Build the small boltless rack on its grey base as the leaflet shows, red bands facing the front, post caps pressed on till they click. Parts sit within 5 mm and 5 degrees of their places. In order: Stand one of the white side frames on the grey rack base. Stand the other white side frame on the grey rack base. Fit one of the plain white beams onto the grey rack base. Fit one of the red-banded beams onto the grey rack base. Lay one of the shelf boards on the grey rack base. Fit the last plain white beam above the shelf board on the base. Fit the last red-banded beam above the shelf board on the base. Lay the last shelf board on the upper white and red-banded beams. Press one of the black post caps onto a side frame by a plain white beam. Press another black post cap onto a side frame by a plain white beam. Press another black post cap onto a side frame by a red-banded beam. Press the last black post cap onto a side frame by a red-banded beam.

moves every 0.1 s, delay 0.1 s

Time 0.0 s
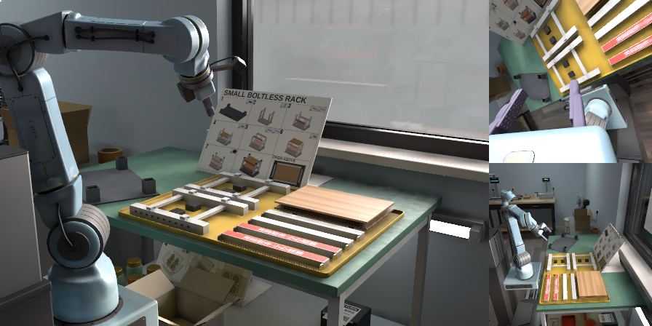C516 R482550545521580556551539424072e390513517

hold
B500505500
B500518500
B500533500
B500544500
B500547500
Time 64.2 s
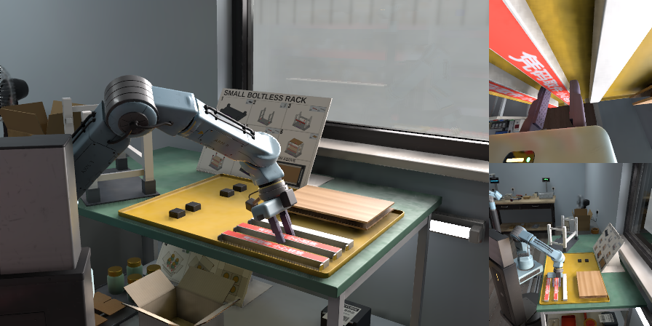C516 R528621536535590475558500582031e446541509

hold
R500500500500500500484
hold
hold
hold
hold
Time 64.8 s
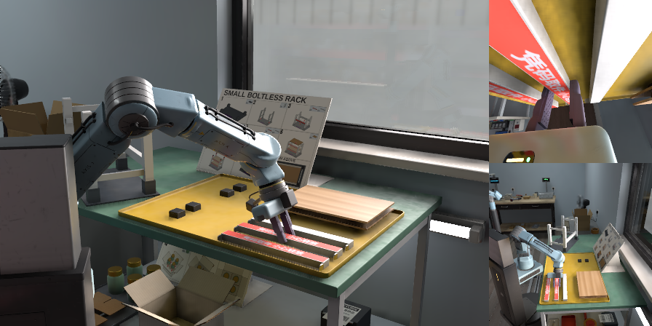C516 R528621536535590475558500582025e446541509

hold
hold
hold
R500497500
R500492500
R498483500
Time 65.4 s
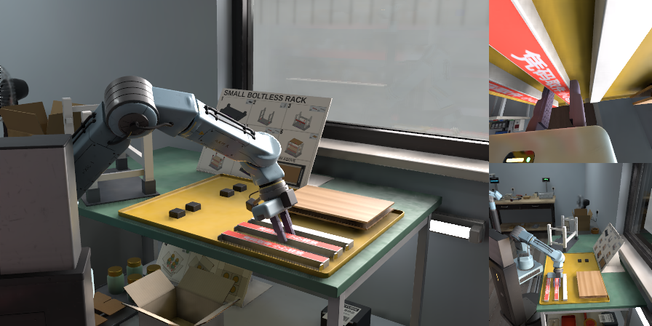C516 R528619536535590475557500582025e446541509

R496476502500501499500
R490470505500504497500
R482468508500507494500
R472468512499510491500
R465470515499513489500
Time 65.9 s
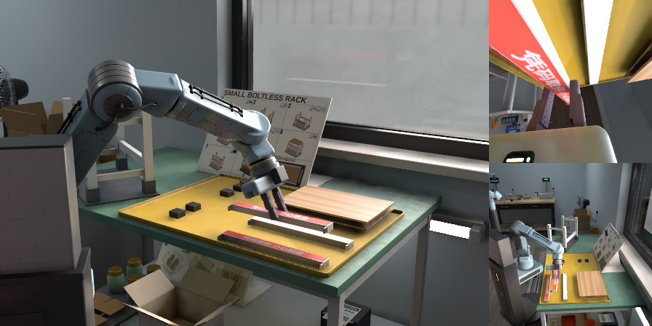C516 R520604539540587471565495576025e434530514

R461471518500514488500
R460471518500513488500
R458470519500512487500
R457470519500512487500
R458471519500511487500
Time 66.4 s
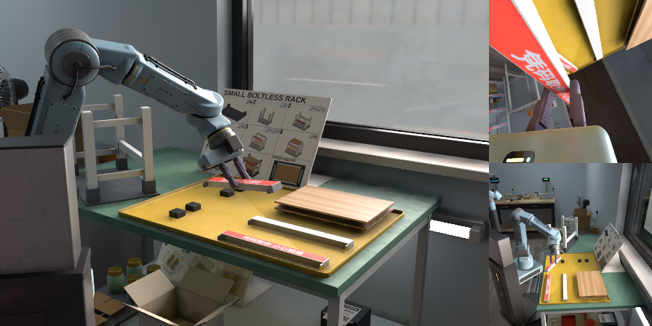C516 R498588549552576460578477558025e408516528

R459471519500509488500
R463473518500507489500
R467476516500506490500
R469477515501505490500
R465474518501505489500
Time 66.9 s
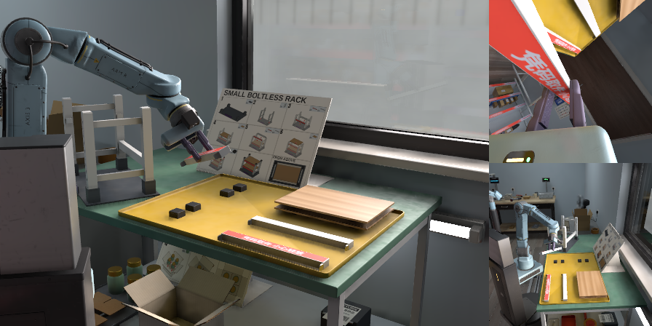C516 R478574558561564454579459546025e376512552

R460471521501505488500
R460470521501504488500
R459470520502503488500e445517515
R459470521502502488500e449518508
R459470521502501489500
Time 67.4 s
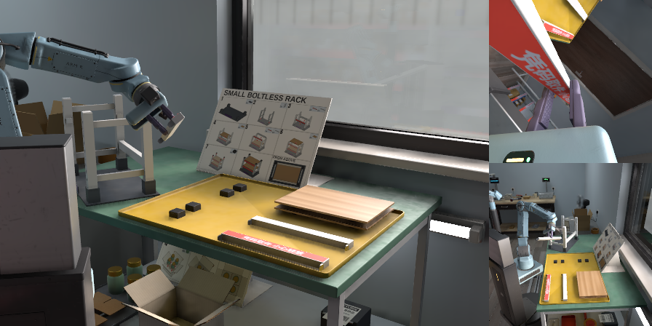C516 R455558569571551451570441540025e344521565

R459470523503500489500
R459471523504500488500
R459473524504499488500e461524497
R458477524504498489500e464523494
R456483525505496488500e463525493
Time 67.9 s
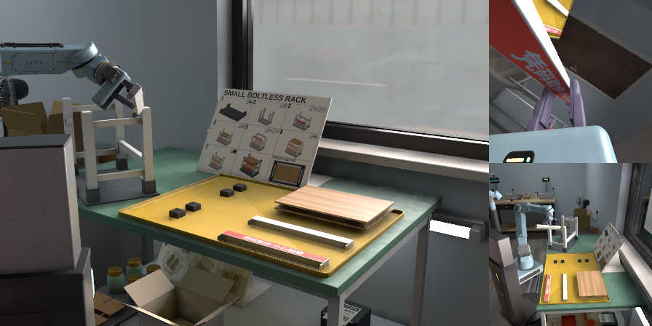C516 R432543582581538456555424535025e321534564

R455491527506495488500e464528492
R454497528507494488500e465530491
R454500528507493489500e468530490
R453502530508492489500e470530488
R454503529508491490500
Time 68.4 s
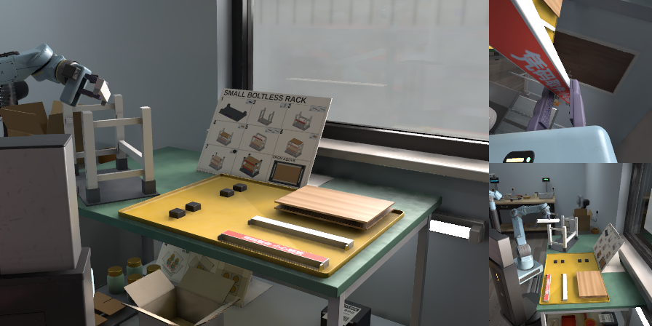C516 R406541597592524471533410529025e302551559

R455503529509490490500
R454505530510489490500
R456507530511488491500
R457510529511488492500e483527486
R461517526510489493500
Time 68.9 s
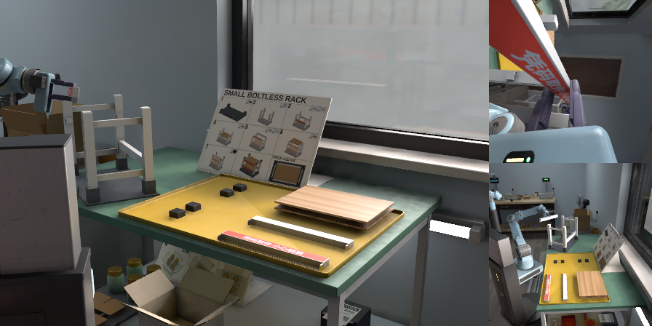C516 R381545613599511494512402514025e290567552

R468526522508490495500
R476536517506491496500
R482544513505493497500
R485550511504495498500
R488550509503496498500e490534495
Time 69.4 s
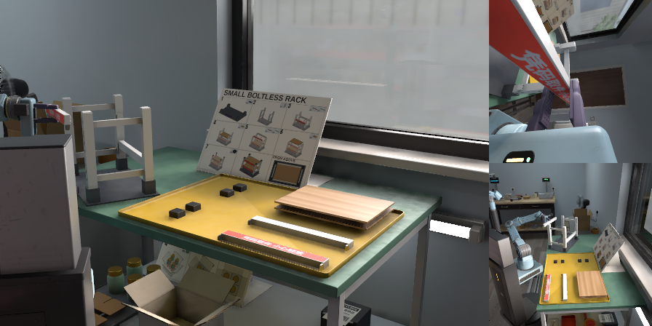C516 R368566622599503510503400503025e282587548

R494546508503497499500
R500541508502497500500
R505534509501498500500
R509525507e498521510
R508515505e499518510
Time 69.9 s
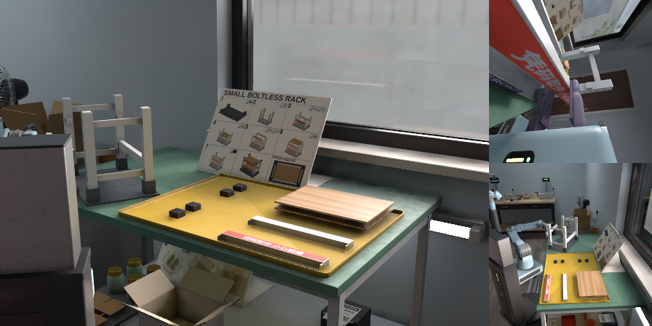C516 R369586627599502514502400500025e279601550

R505507503e499512506
R503503501e500506504
Re500502501
R500500500
hold
hold
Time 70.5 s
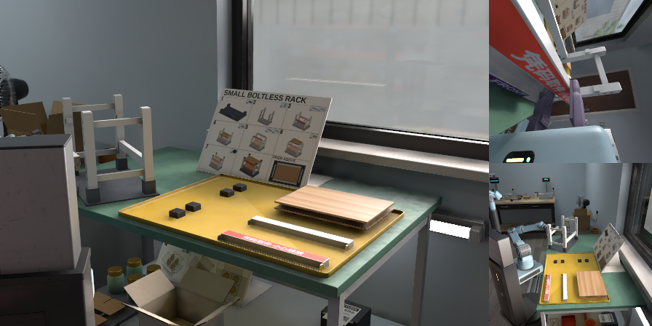C516 R370589628599502514502400500025e279604552

R500500502500499499500
R501501504
R504502506500498499500
R506501508500497499500
R509500507500498500500
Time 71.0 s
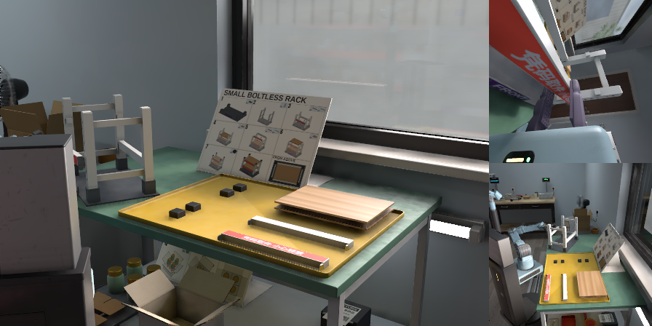C516 R372589630599500517500400500025e279605554

R512500506
R510500503e501505509
R506500499e501508506
R504499498500501500500
R505499499500503500500
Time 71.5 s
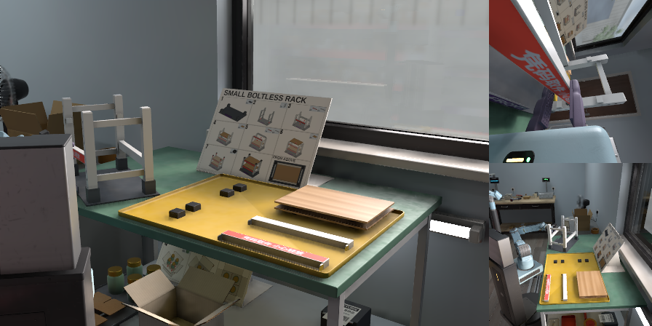C516 R376589631599501517501400500025e280606558

R505500502500504500500
R506500503500505500500
R506500503500506499500
R505500503500506499500
R503501503
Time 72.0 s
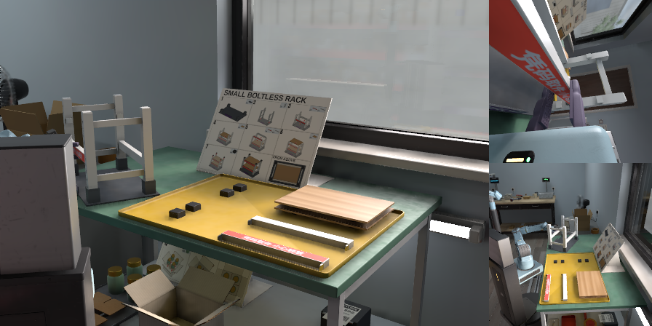C516 R379589633600500507500400500025e282608565

R501503503500501500500
R500506501
R500508501
R500509500500500500500
R500510500
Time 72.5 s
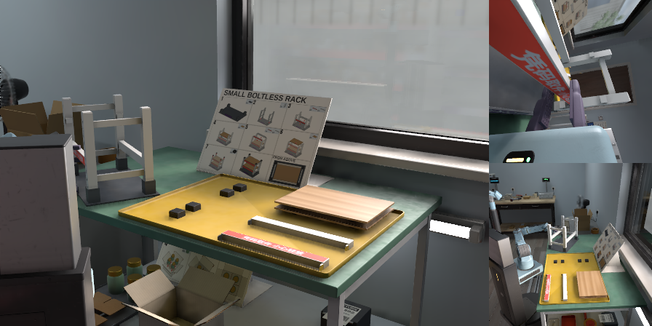C516 R379592633600500506500400500025e282609566

R499509500
R499506501
hold
R500501501
hold
hold
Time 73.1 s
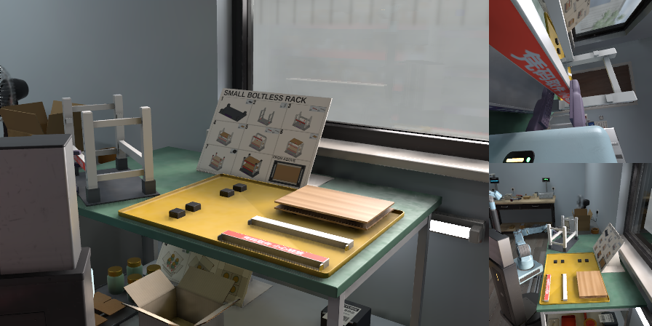C516 R379596633600501506501400500025e282612566

hold
R500500501500500500510
R500500501500500500509
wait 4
R499500499
R497499498
